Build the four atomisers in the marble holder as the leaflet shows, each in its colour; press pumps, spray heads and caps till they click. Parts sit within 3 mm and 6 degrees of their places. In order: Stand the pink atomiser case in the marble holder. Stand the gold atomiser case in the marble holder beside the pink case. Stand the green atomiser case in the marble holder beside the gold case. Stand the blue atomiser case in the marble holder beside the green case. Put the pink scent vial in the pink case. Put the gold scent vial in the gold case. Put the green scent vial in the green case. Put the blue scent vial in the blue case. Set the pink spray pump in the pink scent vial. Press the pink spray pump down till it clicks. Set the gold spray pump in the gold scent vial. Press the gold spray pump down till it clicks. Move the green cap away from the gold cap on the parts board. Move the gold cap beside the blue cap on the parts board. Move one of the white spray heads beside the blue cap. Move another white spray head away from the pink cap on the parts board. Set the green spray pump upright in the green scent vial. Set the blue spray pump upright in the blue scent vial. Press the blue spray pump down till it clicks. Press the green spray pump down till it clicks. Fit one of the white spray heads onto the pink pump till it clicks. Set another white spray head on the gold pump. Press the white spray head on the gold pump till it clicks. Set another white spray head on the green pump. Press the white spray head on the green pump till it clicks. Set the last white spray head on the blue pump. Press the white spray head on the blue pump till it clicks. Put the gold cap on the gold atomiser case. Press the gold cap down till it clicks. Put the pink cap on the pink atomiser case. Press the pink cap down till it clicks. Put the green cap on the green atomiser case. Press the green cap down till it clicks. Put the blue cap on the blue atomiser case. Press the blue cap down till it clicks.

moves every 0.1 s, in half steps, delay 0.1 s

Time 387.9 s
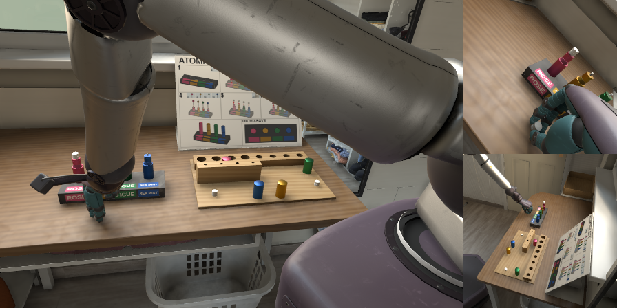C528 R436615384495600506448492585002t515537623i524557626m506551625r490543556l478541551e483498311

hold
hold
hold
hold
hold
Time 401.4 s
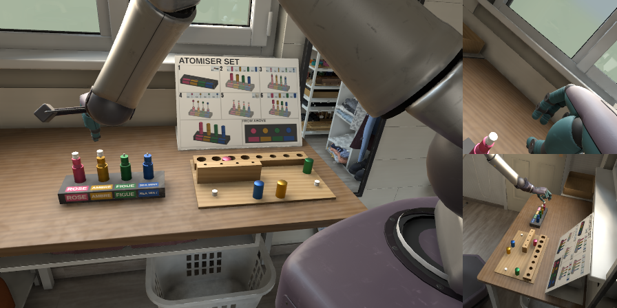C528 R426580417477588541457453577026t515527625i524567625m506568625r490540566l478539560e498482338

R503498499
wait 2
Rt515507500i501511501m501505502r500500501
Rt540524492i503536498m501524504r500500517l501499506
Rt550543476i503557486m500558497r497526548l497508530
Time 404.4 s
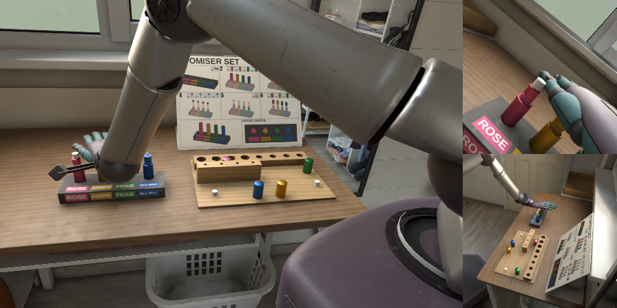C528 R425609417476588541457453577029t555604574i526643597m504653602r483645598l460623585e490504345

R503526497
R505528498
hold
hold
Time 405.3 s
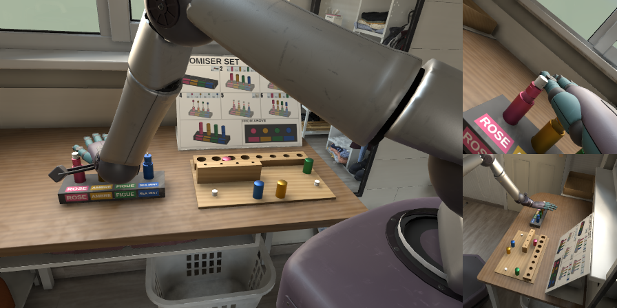C528 R426610417477589540457454577029t555604574i526643597m504653602r483645598l460623585e490503345

R503438499502500501500
R503444499
R503466499
hold
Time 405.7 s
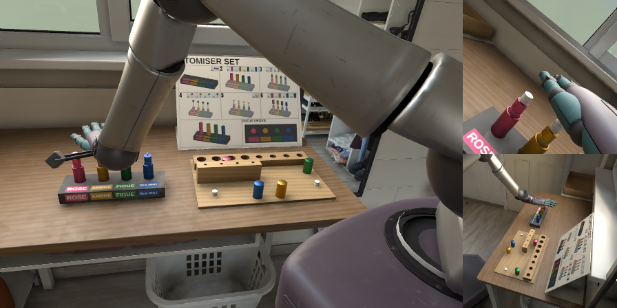C528 R426600417477588541457453577029t555604574i526643597m504653602r483645598l460623585e492496343

hold
hold
hold
R497494497497498501500
R485488494494492504500e503494499
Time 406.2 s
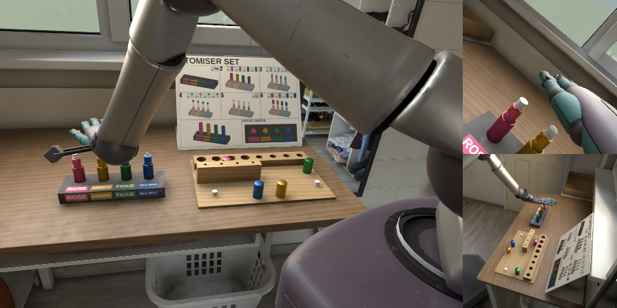C528 R425599417477588541456453577029t555604574i526643597m504653602r483645598l460623585e493495343

R471480487487486505500e504488495
R459472480480480506500e506482492
R456464472472476503500e508474491
R463456469469476497500e513468490
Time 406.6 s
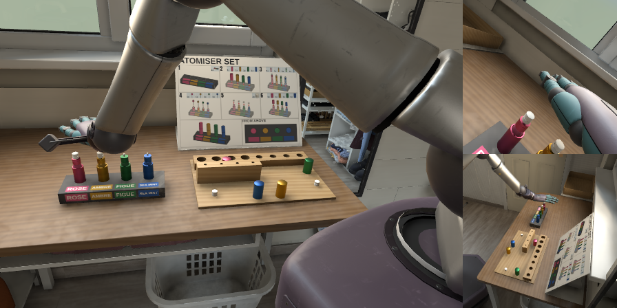C528 R418595413470591527449460576029t555604574i526643597m504653602r483645598l460623585e494492342

R482454472467480490500e516464489
R502452479469488482500
R526452491472498475500e518464488
R542452503477506468500e518466488
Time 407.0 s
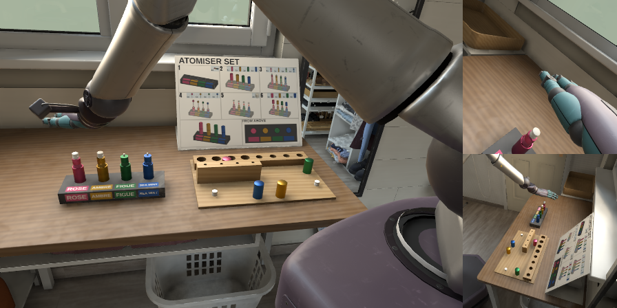C528 R417588408478597506440481577029t556604574i526643597m504653602r483645598l460623585e497485340

R555450515484512467500e516470489
R558452523491516470500e515474491
R550460522497516477500e509482493
R537470516500514485500e507488494
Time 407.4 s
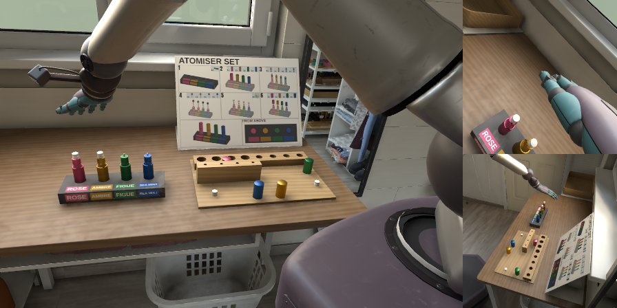C528 R427580411496600500445498583029t555604574i526643597m504653602r483645598l460623585e500480338

R520484509e502496496
hold
hold
R503498499
hold
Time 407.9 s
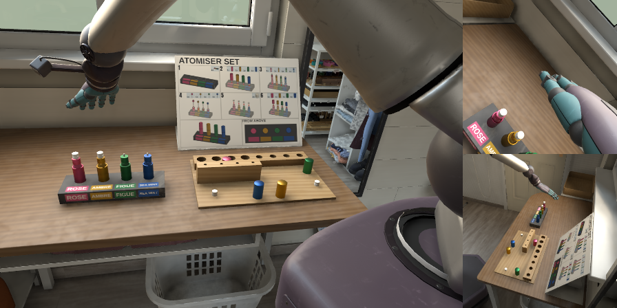C528 R430578412500600500448500585029t556604574i526643597m504653602r483645598l460623585e500479337

hold
Rt506496502i500497503m500499501
Rt521476515i499488512m501491508r500486512l500497504
Rt519446534i498478520m502476518r502443523l504471518
Rt493420546i498470522m502466520r506406498l513431510
Rt447408537i499478514m501467515r507414457l517422479
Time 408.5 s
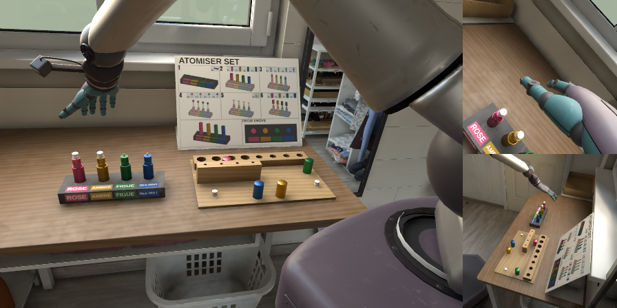C528 R430578412500600500447500585055t575557606i525623616m506631619r485588620l467591603e500479337

Rt445437519i499483508m500476506r505452450l512447460
Rt462461502m500487502r502488470l508483464
Rt487484497
Rt492492497r500500495l502501494
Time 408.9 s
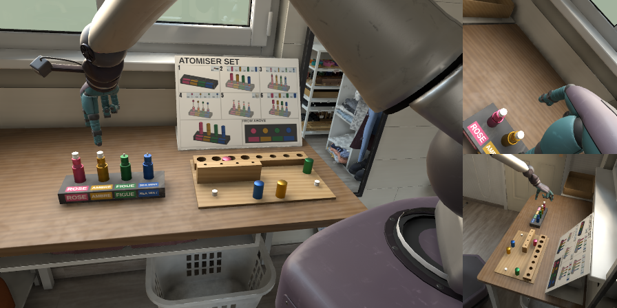C528 R430578412500600500447500585096t521490624i523602625m506607625r490540570l478539562e500479337

Rt494502500i500499500m500497500l501500498
R510486498t495513501i500490500m500488500
R523472497t498516502m500488500
R556472496m500488500
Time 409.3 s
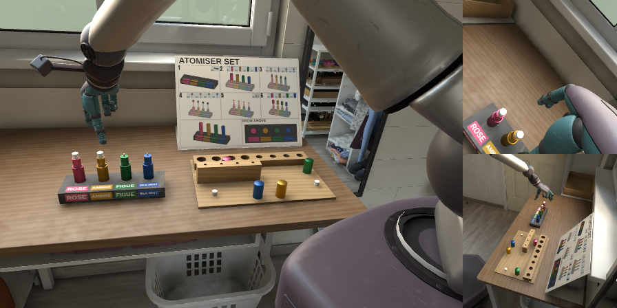C528 R431576412500600500448499585082t515497624i523593626m506597625r490540566l479539560e502477337

R592488494502502501500t500506500i500493499m500488500
R619508493i500490500m500488500
R630522493502504501500t500501498i500489500m500488500
R631532494t500508499i500489500m500488500
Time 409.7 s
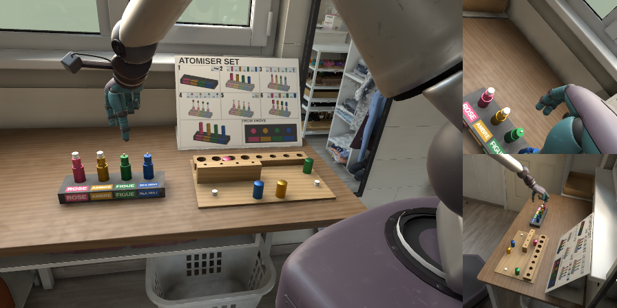C528 R449576411499600501449498586063t515504624i523583626m506583625r490540566l479539560e510468336

R630540491502502501500t500511500i500489500m500488500
R628546490504502502500t500511500i500488500m500488500
R627548490504504502500t500511500i500494500m500495500
R623552493504504502500t500510500i500494500m500495500
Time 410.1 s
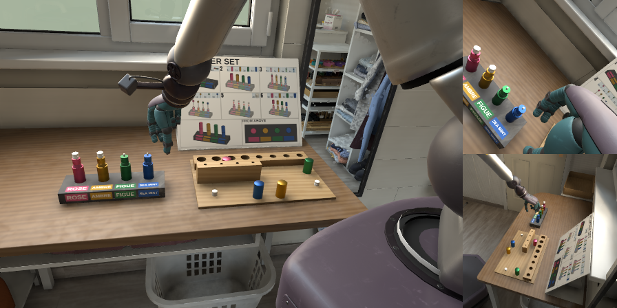C528 R472584410498600503450496587038t515517624i523570626m506569625r490540566l479539560e517464338

R621558492t500511500
R614564493502502501500t500502499i500495499m500496499r500500499
R605570493502502501500t500501500i500499500m500499500
R579566495t500503499i500498499m500498499
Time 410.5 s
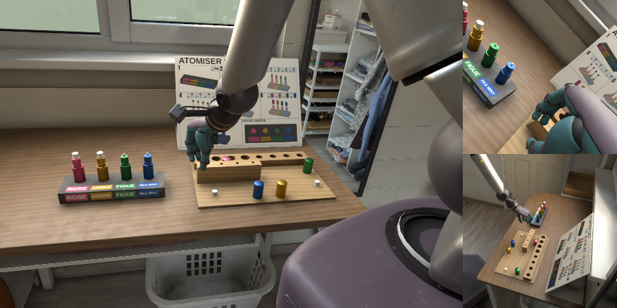C528 R493595409497600505451494587027t515524624i523565625m506566625r490540566l479539560e521466347

R550558496t501513498i500494499m500495499r500501498l500501498
R523538497t500501500i501500500m501500500r500501500l500501500
Rt500506499i500498500m500497500r500500499l500500499
Rt499496501i500504501m500503501r500500501l500500501
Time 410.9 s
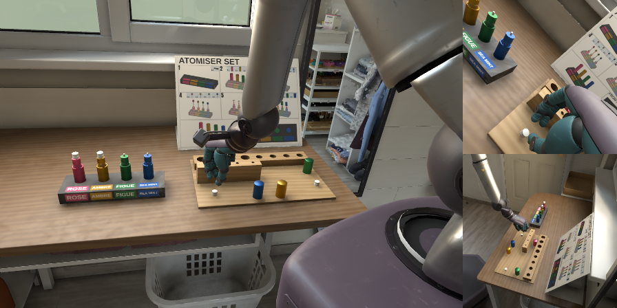C528 R499604409497600505452494587019t515530623i524564625m506564625r490541565l479540559e519471353

hold
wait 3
R500500500
hold
hold
